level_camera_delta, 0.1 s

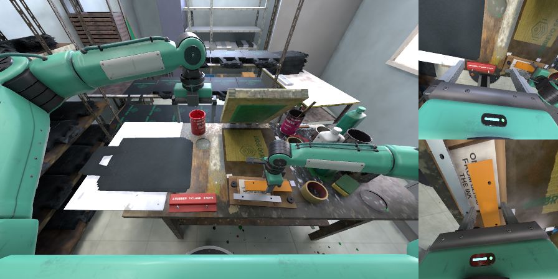R 255 577 299, 8 100 -1, 7 0 100, 58. L -48 300 403, 0 100 0, 100 0 0, 110. Base. Head 0 45. Camera 623, 0 71 70, 100 0 0

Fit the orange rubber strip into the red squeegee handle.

R500516500500500500500 L500500500 B500500500
